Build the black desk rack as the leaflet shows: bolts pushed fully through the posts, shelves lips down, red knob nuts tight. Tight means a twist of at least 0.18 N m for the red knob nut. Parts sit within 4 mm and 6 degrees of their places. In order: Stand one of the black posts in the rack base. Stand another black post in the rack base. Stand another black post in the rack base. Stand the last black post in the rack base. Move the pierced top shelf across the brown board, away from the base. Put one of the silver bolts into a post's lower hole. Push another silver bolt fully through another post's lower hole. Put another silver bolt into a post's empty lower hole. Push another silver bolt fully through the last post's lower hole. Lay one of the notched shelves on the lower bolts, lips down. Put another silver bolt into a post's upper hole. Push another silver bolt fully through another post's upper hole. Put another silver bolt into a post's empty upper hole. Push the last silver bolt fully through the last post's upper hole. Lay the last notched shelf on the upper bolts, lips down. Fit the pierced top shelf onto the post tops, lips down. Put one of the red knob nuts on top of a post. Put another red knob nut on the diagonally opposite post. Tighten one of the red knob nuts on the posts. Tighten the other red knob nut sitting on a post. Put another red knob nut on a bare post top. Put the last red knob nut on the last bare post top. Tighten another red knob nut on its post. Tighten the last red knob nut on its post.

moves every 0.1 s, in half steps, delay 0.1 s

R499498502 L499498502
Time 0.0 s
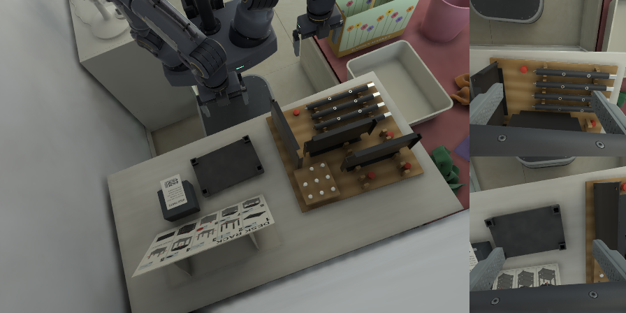C568 R462698363500600500596500527110e407614414 L531699411500600500596500527110e517613483

R499492502 L499492502
R499480502e500482500 L499480502e500482500
R498462503e500464500 L496462502e500464500
R498450503e500452500 L496450502e500454500
R496454502e500456500 L498452503e500456500
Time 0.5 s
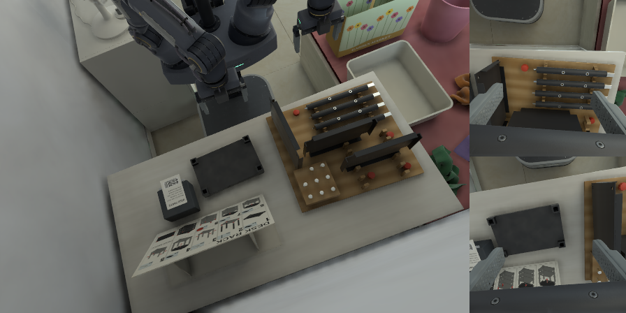C568 R462693363500600500596500527110e407611414 L531694411500600500596500527110e517609484

R497460500e501458498 L499460502e500456497
R499476502e502468497 L499476502e501468496
hold
hold
hold
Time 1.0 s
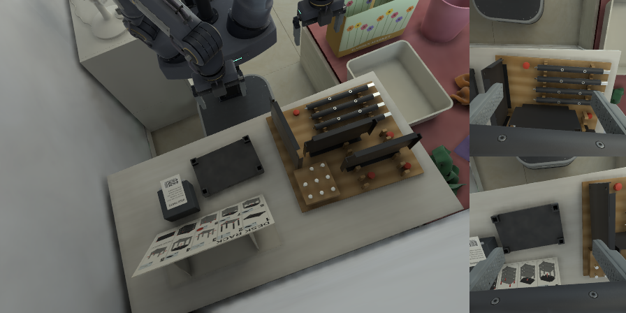C568 R462686363500600500596500527110e407602414 L531687411500600500596500527110e517600483

hold
hold
B501501496
B503503483
B506507465
B509510449
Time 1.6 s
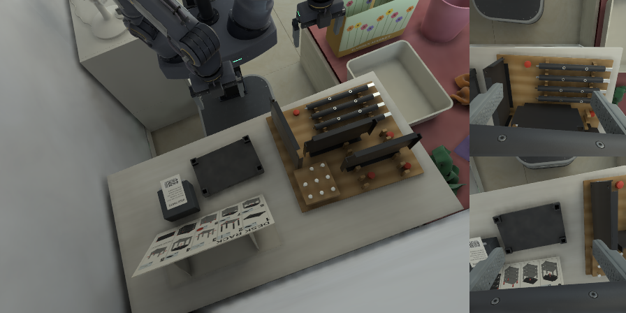C568 R459686362500600500597500524110e406602414 L530687408500600500597500524110e517600482

B512512438
B513513434
R497498501 B512513435
B510511443
B508508457
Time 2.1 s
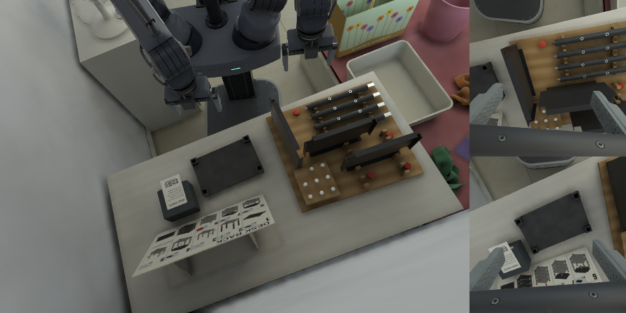C568 R442686355500600500600500502110e402602418 L521687384500600500600500502110e525600460

B505505474
hold
hold
hold
hold
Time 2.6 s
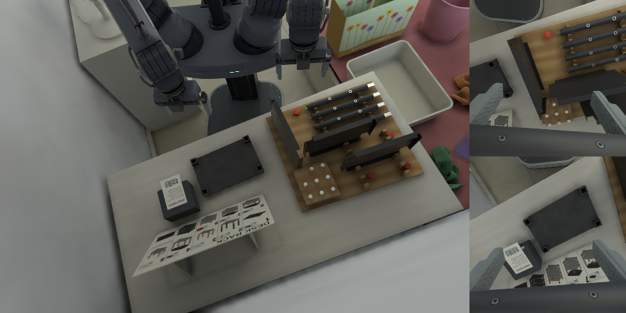C568 R437686355500600500600500496110e400602419 L518687379500600500600500496110e526600451

hold
R485494505499486497500 L511516504500486500460
R468490512495472496500 L525534507501468498460
R452484515492460493500 L537552509501452498460
R443482518490452492500 L546562508501444496500
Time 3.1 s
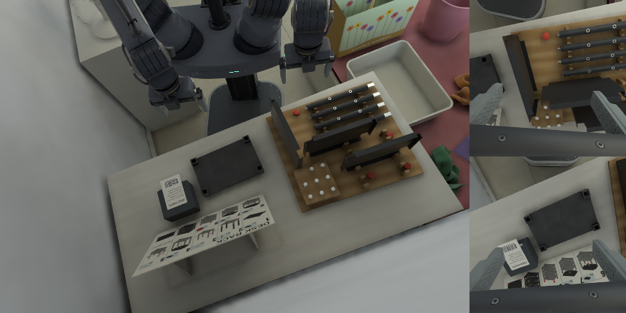C568 R433685356502600498600498509110e397601421 L521692379500600501599500511110e526600450

R438482518491446490500 L552572508501438496500
R438482520490444492500 L554572509499436496460
R439482521490444492500 L555574511499434497460
R441482521487446493500 L555574513499434497463
R442482520487448493500 L555576513499434496500
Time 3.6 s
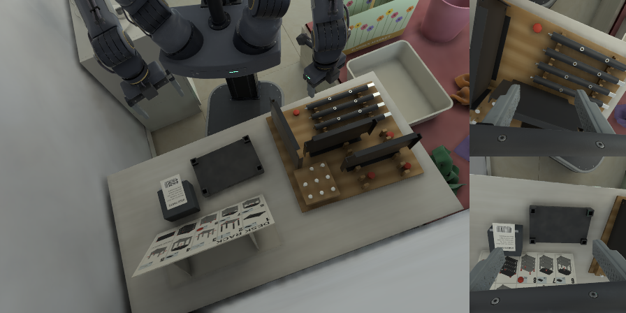C568 R417680360512599493584494554110e381599432 L535711381502600502578497563061e527601440

R444484520487448493500 L555576513498434495500
R446486521487450493500 L553576513496434494500
R450486520489454496500 L552576514496434494500
R458488517491462497500 L552576514496434494500
R470492513492472497500 L553576513496436494500
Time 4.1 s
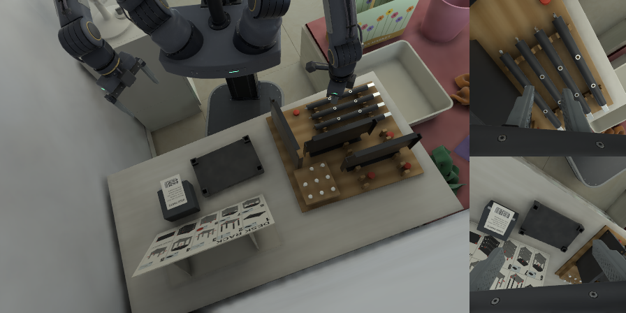C568 R403677365522597489552498585110e371600444 L549731384504600502529497596034e531606424

R482494508496484499500 L552576510496436494500
L549574507496440494500
L541562504496450494500
L533548503498460495500
L518528502499476497500
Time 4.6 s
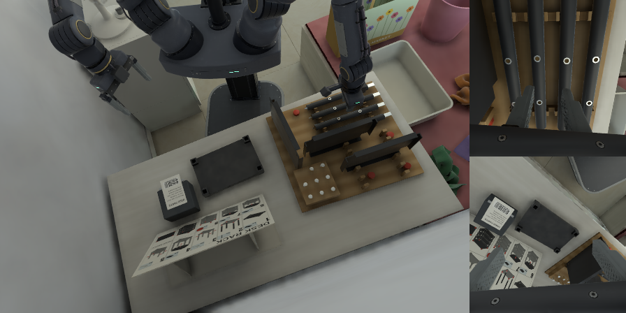C568 R400676366524597489543500590110e370600447 L562750386508600502477500597034e537618407

hold
hold
hold
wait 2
R496498505 L499496502
hold
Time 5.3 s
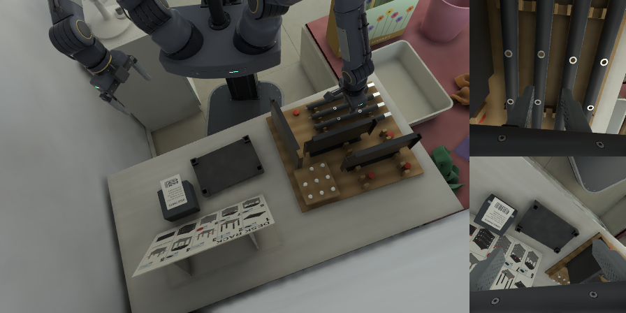C568 R400676366524597489544500590110e370600447 L563752386508600503470500595034e538621404

hold
R499500502
hold
L497498503
L492498504502500494500
L488496504505500487500
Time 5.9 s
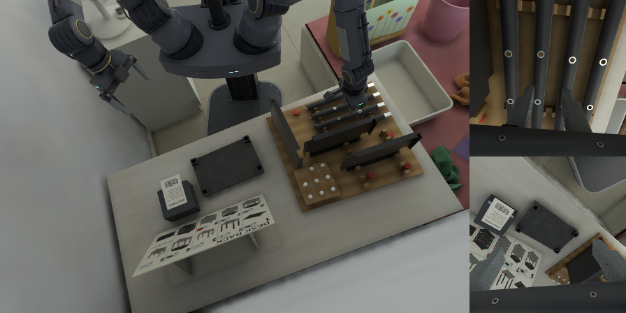C568 R400676366524597489544500590110e370600447 L563752386509600503470500595034e538620404

L479496505508500477500
L476496508510500472500
L471502509511500468500
L471508511511500464500
L470516513511502464500
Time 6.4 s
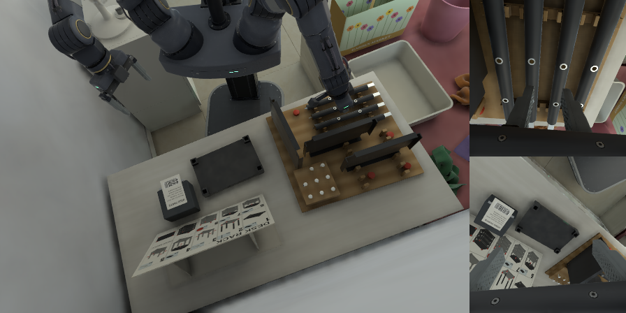C568 R400676366524597489544500590110e370600447 L557752387530595511470499595034e516622389

L467520514508502465500
L470522513506502470500
L477520511504502476500
L487514508503500486500
hold
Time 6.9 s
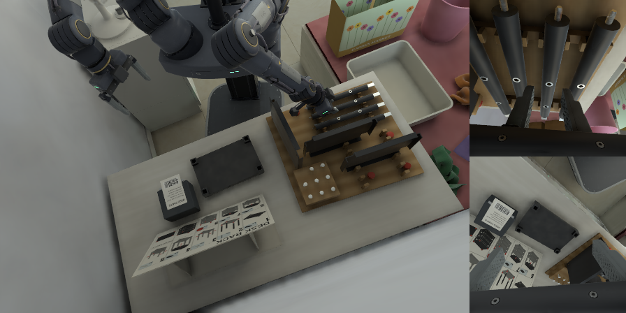C568 R400676366524597489544500590110e370600447 L550758390555582516471501596034e477643375

hold
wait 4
L502500501
hold
hold
hold
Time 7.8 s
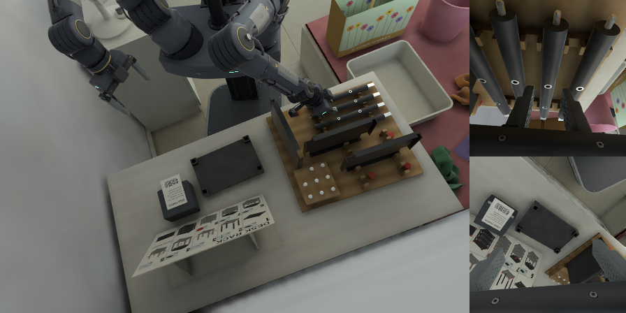C568 R400676366524597489544500590110e370600447 L550758390555582516471500596034e474645375

L509512505
L518526509
L524536511
L524536509
L520530509
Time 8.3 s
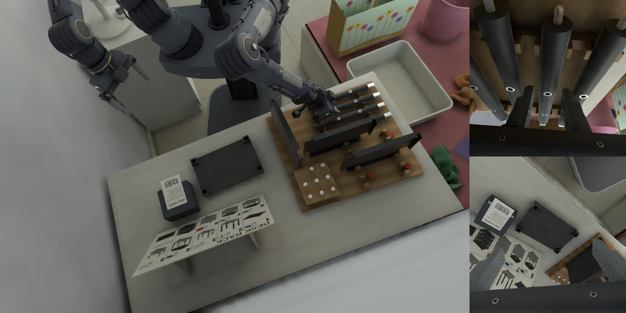C568 R400676366524597489544500590110e370600447 L553764391555582516471500596034e477650372

L515520505
L507510505
hold
hold
L500498500500500500466
hold
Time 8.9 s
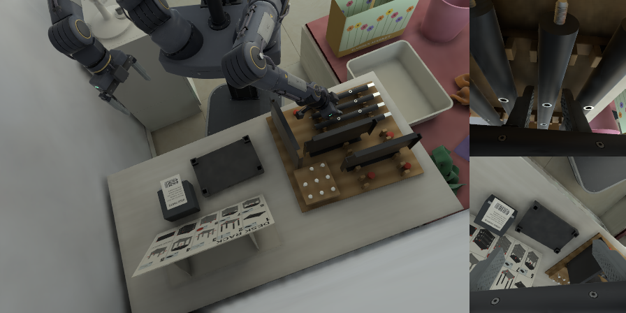C568 R400676366524597489544500590110e370600447 L556767392555582516471500596034e481656369

hold
hold
hold
hold
hold
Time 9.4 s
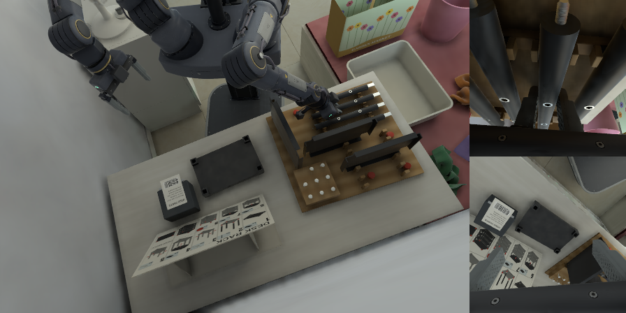C568 R400676366524597489544500590110e370600447 L556767392555582517471500596021e481656369

hold
L499488502
L496474501
L488456498499500502500
L479442493500500506500
L466430483497498514500
L456422474494498521500
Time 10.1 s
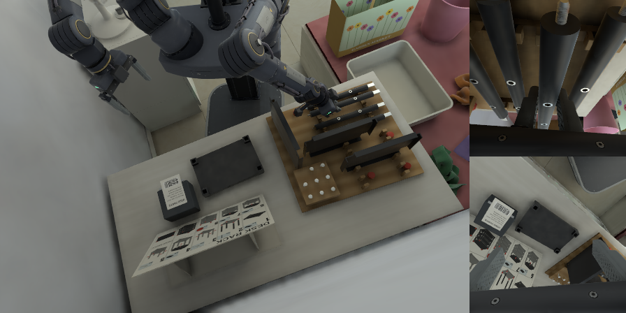C568 R400676366524597489544500590110e370600447 L554759391553583516471500596021e480645373

L445412463489498530500e572350600
L437408456488498538500e596356624
L432408448487498542500
L427406442485498543500
L424404439483498541500
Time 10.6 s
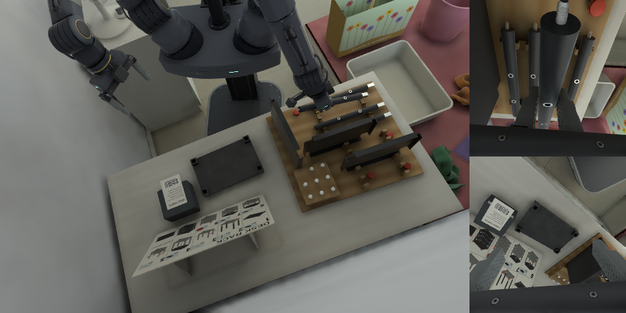C568 R400676366524597489543500590110e370600447 L539738381528596509469500595021e498611399

L423404441484500539500
L422406440487502538500
L423406441485502537500
L422404440484502539500
L419404441484500539500
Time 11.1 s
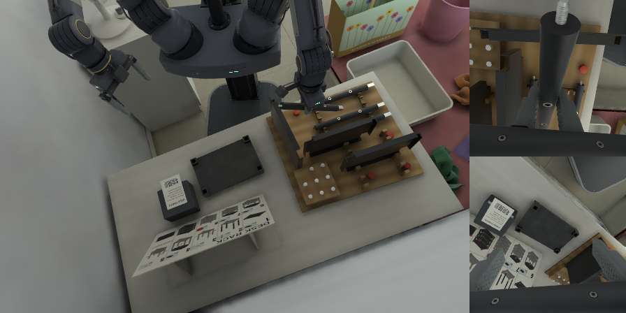C568 R400676366524597489544500590110e370600447 L519713366493600496469502595021e513600424

L415412440483500541500
L412426439482500545500
L408452437482500549500
L411484440483500547500
L420522444486498546500
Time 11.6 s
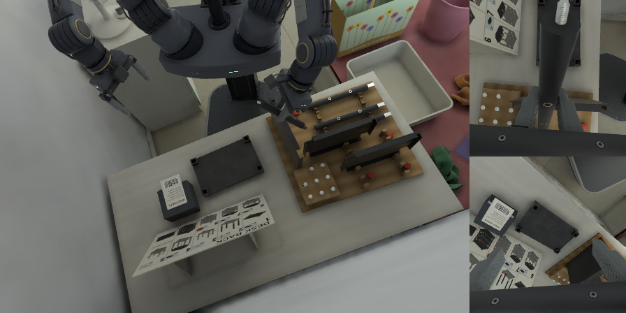C568 R400676366524597489544500590110e370600447 L497693350457588482469504595021e517600427

L432556448488496545500
L445584457490494541500
L459596466492492533500
L474590478496492524500
L482574485496494518500
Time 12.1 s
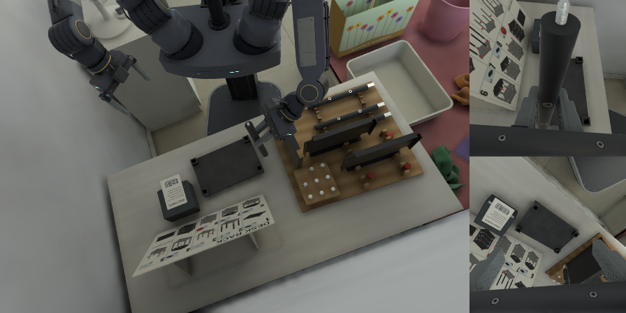C568 R400676366524597489544500590110e370600447 L480707337429564472465501594021e519610405

L492544493
L498516499
L501502504500500500500
L501502504
hold
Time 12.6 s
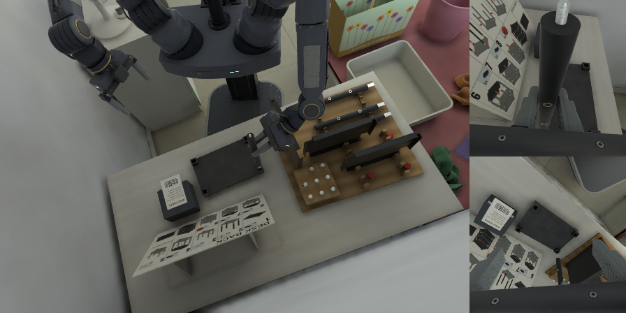C568 R400676366524597489544500590110e370600447 L478717334424558469462500593021e521618396

hold
L499510502
L499522502
L499526502
L501522503
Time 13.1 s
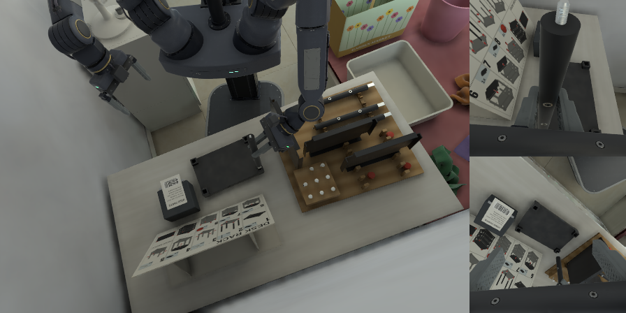C568 R400676366524597489544500590110e370600447 L478720334424558469463500593021e522619394

L501522503
L499522502
L499526502
L499526502
L501522503e496518482
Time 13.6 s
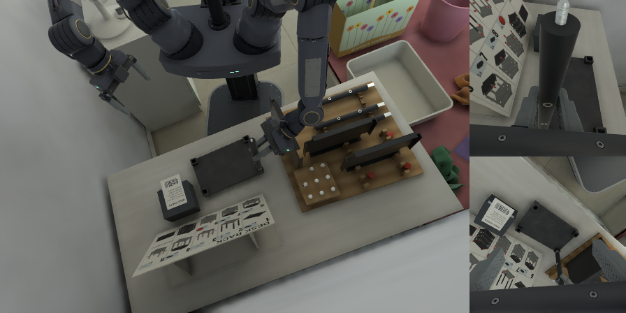C568 R400676366524597489544500590110e370600447 L478726334424558469462500593021e523624390

L501514503
L499506502
hold
hold
hold
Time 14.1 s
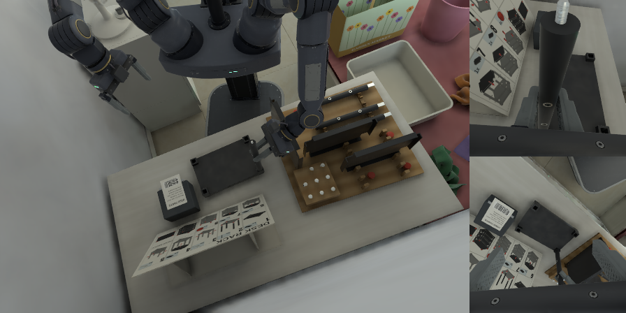C568 R400676366524597489543500590110e370600447 L478729334424557469463500593021e522626388

L501506503500500500513
hold
hold
hold
hold
hold
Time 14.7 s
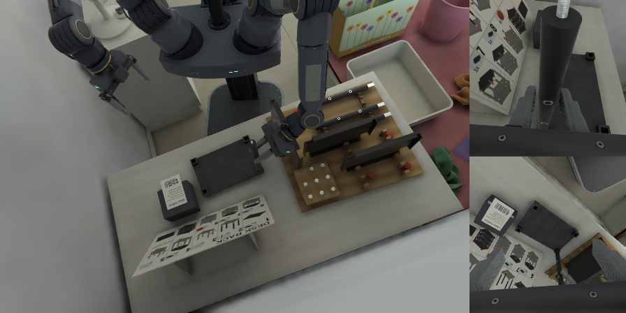C568 R400676366524597489544500590110e370600447 L478730334424557469463500593035e523626388

L501496503
L514486507501500498500
L529476515
L550466526502500494500
L566464536504502489500
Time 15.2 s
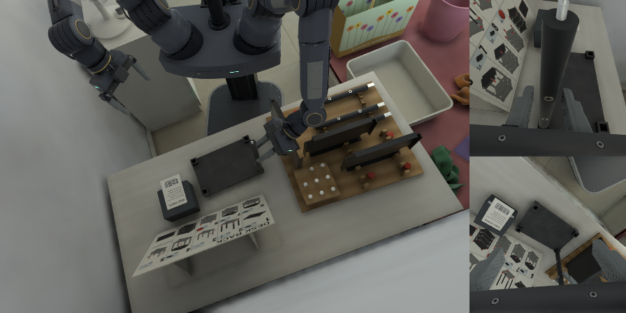C568 R400676366524597489544500590110e370600447 L481728335425558469462500593034e523624390

L581468548507502481500
L587478559511504474500
L592492569513504469500
L597504573515504465500
L596518575513504462500
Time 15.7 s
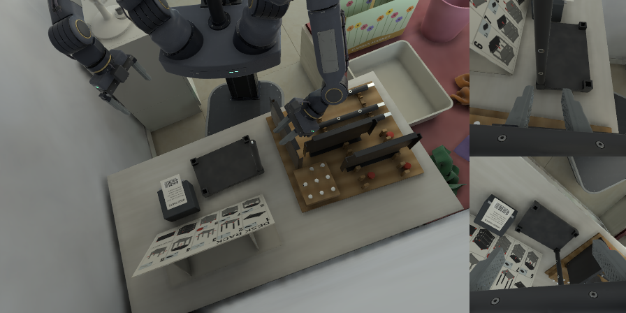C568 R400676366524597489543500590110e370600447 L501721348436573475464500593034e524613403

L600530572514504460500
L600542570514504460500
L596548564514504460500
L599556563514504460500
L596560558514502460500
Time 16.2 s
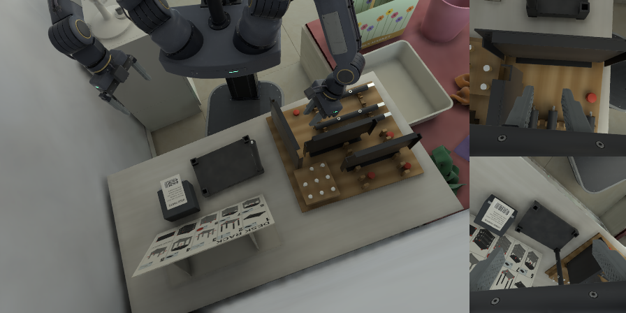C568 R400676366524597489544500590110e370600447 L527730366463592487467500594034e523610408

L594566553513502462500
L593568548511504464500
L590568541510504465500
L586566533509502469500
L570558523509502476500
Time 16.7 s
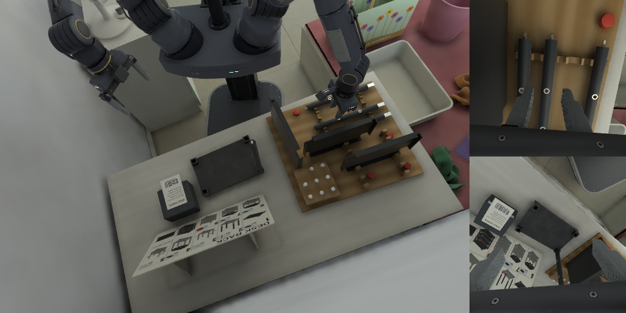C568 R400676366524597489544500590110e370600447 L551747379495600498470500595034e525618398

L553546517506502483500
L528524510503502491500
L511506504
hold
hold
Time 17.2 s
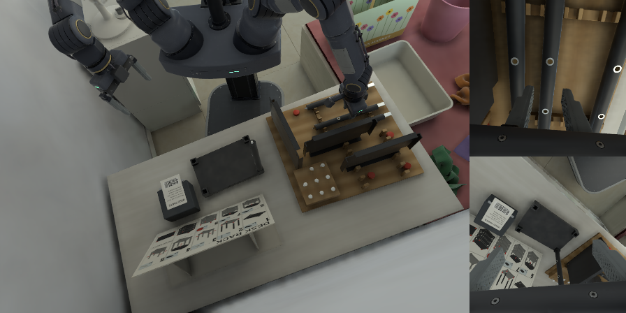C568 R400676366524597489544500590110e370600447 L563757382508600503471499596034e528627390

hold
hold
L497498501
hold
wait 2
L499514504
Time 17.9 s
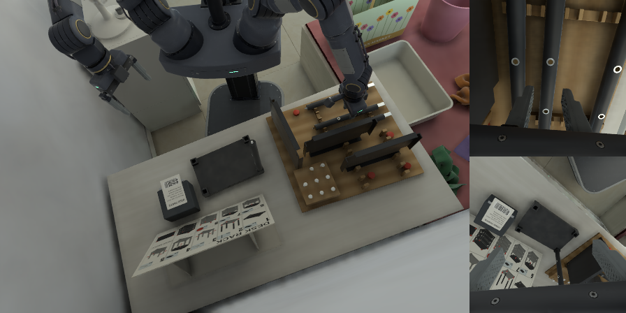C568 R400676366524597489544500590110e370600447 L563756382508600503471500596034e528626390

L501530504498500499500
L502542505
L503546503
L501536503
L502524501
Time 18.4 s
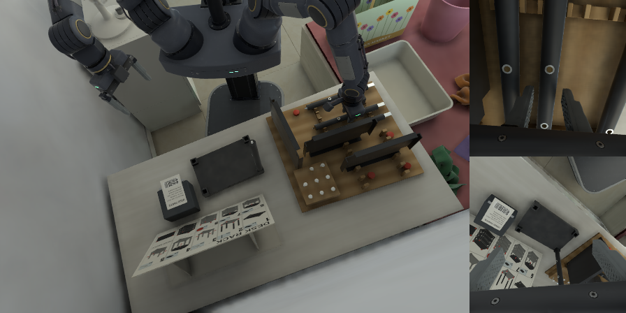C568 R400676366524597489544500590110e370600447 L563766383508600502471500596034e533632388

hold
L499502502
hold
L499498502500500500466
L499498502
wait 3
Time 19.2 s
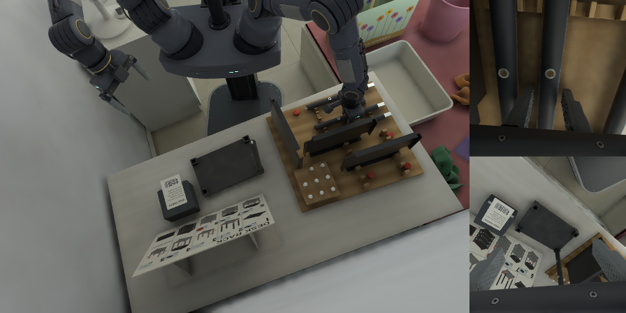C568 R400676366524597489544500590110e370600447 L564768383508600502471500596034e535635387

hold
hold
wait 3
L499488502
L497474501
L494454500
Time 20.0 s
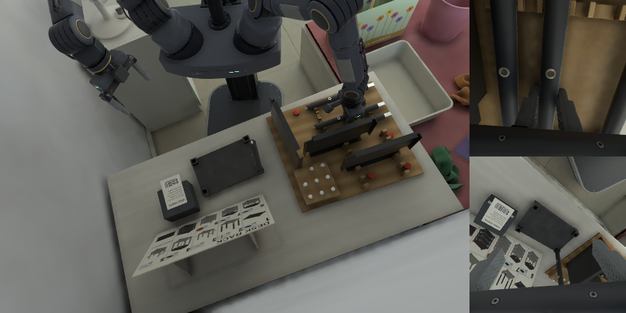C568 R400676366524597489544500590110e370600447 L564767383508600502471500596021e535635387

L488438498499500502500
L475422493495500507500
L459414490493502514500
L440408483491504520500
L423406477489504526500
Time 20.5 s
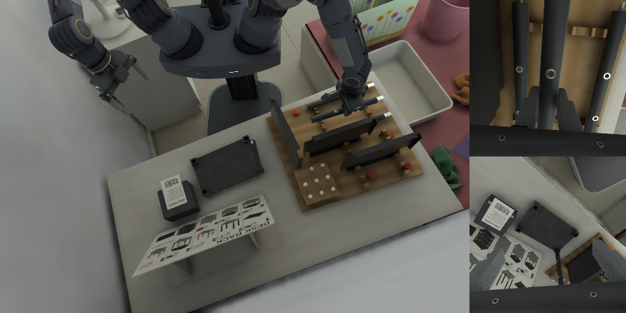C568 R400676366524597489544500590110e370600447 L557749381501600498472502596021e527621395

L410410472488504528500
L404414470485504529500
L401420469485504529500
L397422467487504529500
L395426467488504528500
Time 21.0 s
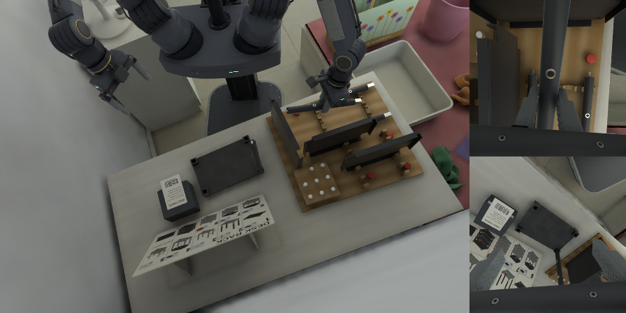C568 R400676366524597489544500590110e370600447 L533726373477596487475507596021e521606415

L391430465487506529500
L389434467487504529500
L384436467489504530500
L384442469489504530500
L379448470489504532500e489498500
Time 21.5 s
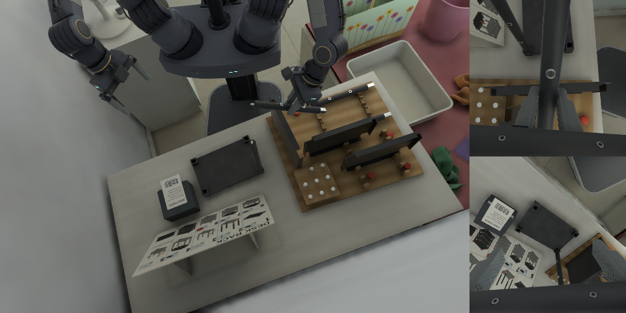C568 R400676366524597489544500590110e370600447 L504709364453586479476510597021e520601427

L377456469490502533500
L377466471490502533500
L376478473492500535500
L376490473492500535500
L376504473494500536500
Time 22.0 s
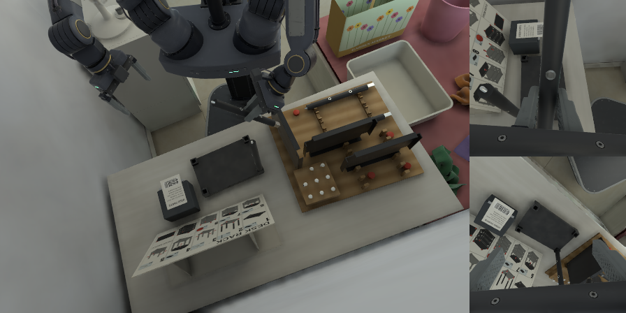C568 R400676366524597489544500590110e370600447 L472700356429566474475510596021e517601423

L379518476494498536500
L381532477495496537500e466550394
L387542479495496537500e458564387
L390554480495494537500
L397558480496492535500
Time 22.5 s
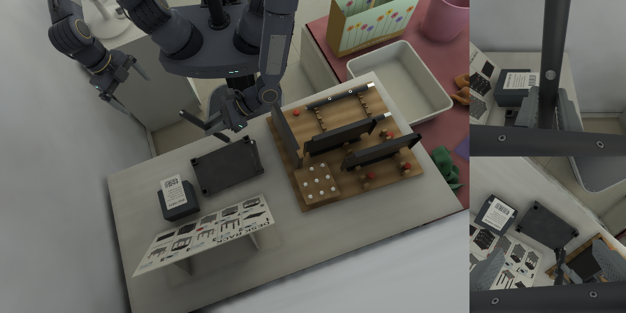C568 R400676366524597489544500590110e370600447 L441707349413539471471506596021e509612399

L398562483496492535500
L404560483495492532500
L423550485494492528500
L440540489494492521500
L468524495
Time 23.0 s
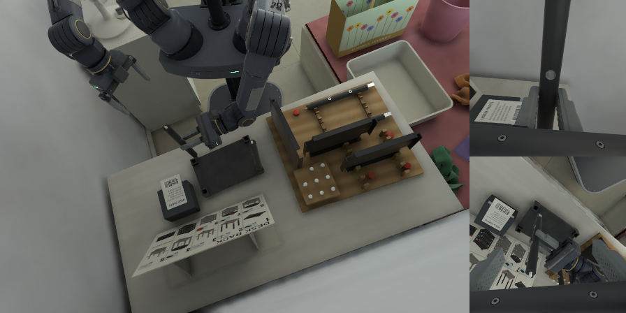C568 R400676366524597489544500590110e370600447 L417721344407512464464500593021e497638375

L489510500499498504500
hold
hold
hold
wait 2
L504500501
